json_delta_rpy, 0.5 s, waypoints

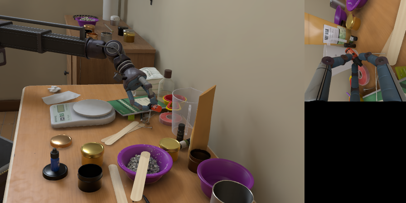R 977 127 767, 81 -26 -53, -43 35 -83, 21, tips 0 -18 145, 17 8 146, -17 8 146. Camera 1404 -757 1203, -40 83 -40, 88 47 10

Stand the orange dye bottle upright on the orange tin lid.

{"arm": {"position": {"x": -42.0, "y": -65.2, "z": 34.9}, "rotation": {"roll": 41.1, "pitch": -12.4, "yaw": -24.9}, "grip": 0.13, "thumb": {"thumb_x": 0.0, "thumb_y": -1.1, "thumb_z": 0.1}, "index": {"index_x": -2.1, "index_y": 0.1, "index_z": -1.0}, "middle": {"middle_x": 2.4, "middle_y": -0.1, "middle_z": -1.1}}}
